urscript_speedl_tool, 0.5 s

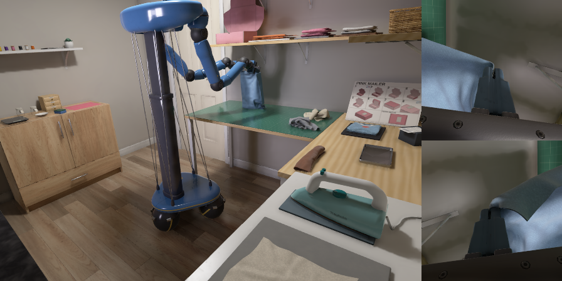R 382 228 2168, 59 41 70, -26 91 -31, 2. L 251 228 2278, 59 41 69, 26 -91 31, 2. Base. Camera 1380, -2 36 93, 100 6 0

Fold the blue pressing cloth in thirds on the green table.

speedl(in_tool([-0.011, 0.154, -0.041, -0.35, 0.00, 0.00]), a=5) # right
rq_move(255) # right
speedl(in_tool([0.011, -0.154, -0.039, 0.35, 0.00, 0.00]), a=5) # left
rq_move(251) # left
set_base([0.000, 0.000, 0.000])
